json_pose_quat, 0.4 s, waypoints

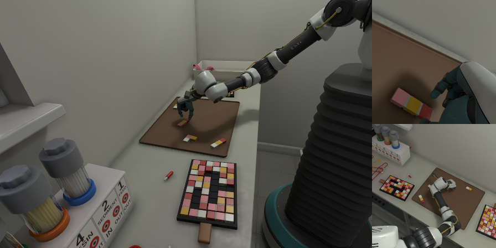R 399 -624 40, 0 -3 -100, 14 -99 3, 20, tips 15 23 124, 15 72 125, 7 43 75, -10 40 67, -21 39 60. Base. Camera 958 9 526, -56 -64 -53, -72 69 -7
{"arm": {"position": [0.399, -0.624, 0.040], "rotation": [0.014, 0.997, 0.072, 0.000], "gripper": 0.020, "thumb": [0.015, 0.023, 0.124], "index": [0.015, 0.072, 0.125], "middle": [0.007, 0.043, 0.075], "ring": [-0.010, 0.040, 0.067], "little": [-0.021, 0.039, 0.060]}, "base": [0.000, 0.000, 0.000]}

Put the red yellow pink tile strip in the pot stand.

{"arm": {"position": [0.400, -0.624, 0.020], "rotation": [0.014, 0.997, 0.074, -0.002], "middle": [0.007, 0.043, 0.074]}}
